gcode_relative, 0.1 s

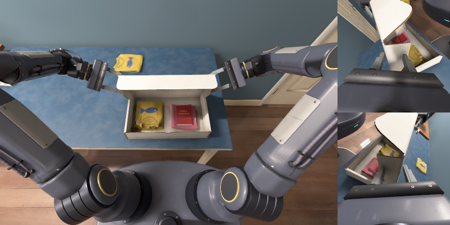R 464 -173 234, -5 86 -50, 77 36 53, 51. L 459 187 233, -3 -87 -50, -78 33 -53, 52. Base. Head 0 60. Camera 40 0 738, 49 0 -87, 0 -100 0

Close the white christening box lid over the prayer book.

T1 G91 G1 X-4.2 Y0.4 Z-4.0 A0.3 B-1.3 C1.0 S50.9
T2 G91 G1 X-4.2 Y-0.3 Z-4.0 A-0.2 B-1.4 C-0.6 S51.1
